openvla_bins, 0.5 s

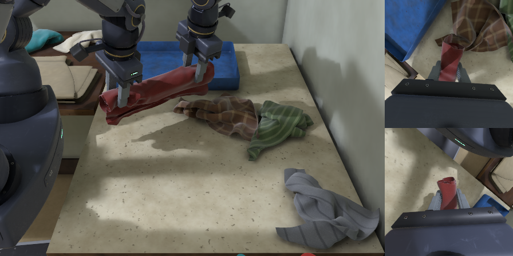R -171 -73 896, -18 68 72, -63 -64 45, 36. L 1 -140 984, -15 67 73, 62 64 -46, 37. Base. Camera 611, 0 -81 -59

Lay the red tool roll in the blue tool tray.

120 99 168 128 160 152 72 137 115 146 128 161 151 76 128 128 128
